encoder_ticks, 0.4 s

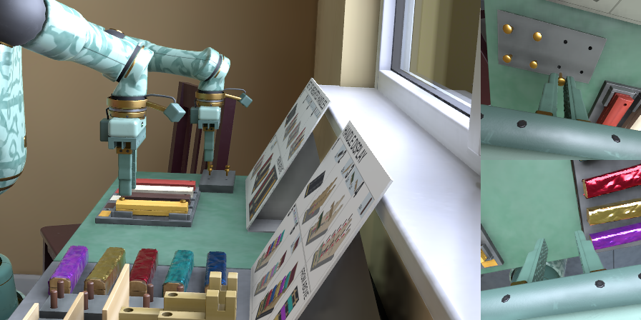R joints 104 79 -116 134 101 -88 96, 339 -328 127, 0 0 -100, -23 -97 0, 39. L joints 74 24 -75 73 100 -106 67, 566 156 76, 1 0 -100, -22 -97 -1, 10. Torso joints 294. Camera 235 -1672 460, 21 95 -21, 98 -21 4
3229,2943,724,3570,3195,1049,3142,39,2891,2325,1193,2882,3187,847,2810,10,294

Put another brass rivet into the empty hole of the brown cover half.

3229,2943,724,3570,3195,1049,3142,39,2926,2259,1159,2935,3231,799,2954,0,294
